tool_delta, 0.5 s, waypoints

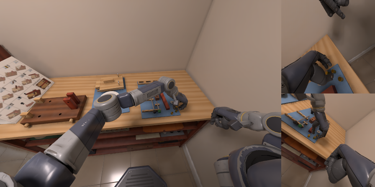R 363 442 223, 0 100 -1, -9 1 100, 0, tips 21 44 80, 17 48 124, 6 44 75, -10 40 66, -22 38 59. L 246 516 368, 0 100 0, -100 0 -8, 21, tips 15 -29 124, 24 -65 125, 6 -65 126, -10 -41 66, -21 -39 59. Base. Camera 574, 0 72 70, 100 0 0

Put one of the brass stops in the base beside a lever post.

R501500500500500500500t500499500i500500500m500500499r500499500l500500500 L497497503500500499500t500500500i500500499m500500500r500500499l500500500 B500500500
